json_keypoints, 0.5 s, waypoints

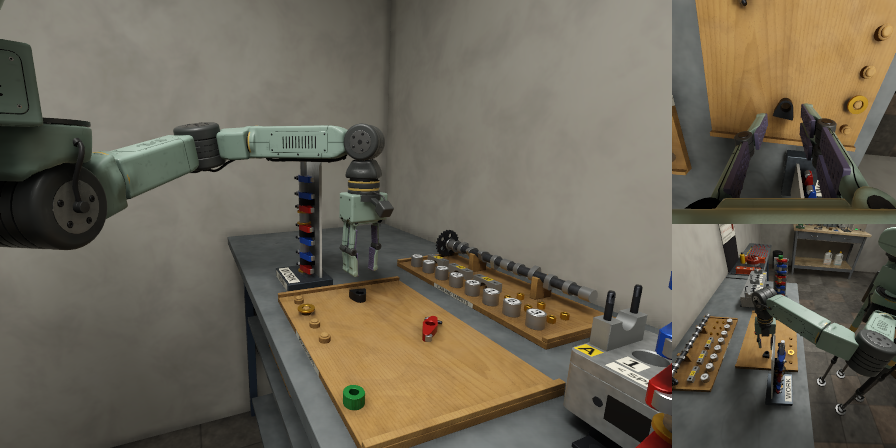R 707 -155 95, 0 1 -100, -94 35 0, 42. Base. Camera 138 -583 327, 73 65 -21, 66 -75 0
{"arm": {"points": [706.1, -156.2, 214.7, 735.8, -165.9, 94.8, 677.6, -144.3, 94.7]}, "base": [0.0, 0.0, 0.000]}

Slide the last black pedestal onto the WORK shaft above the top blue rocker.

{"arm": {"points": [705.6, -157.9, 158.0, 735.7, -167.7, 38.1, 676.6, -148.4, 37.8]}, "base": [0.1, 0.0, 0.000]}
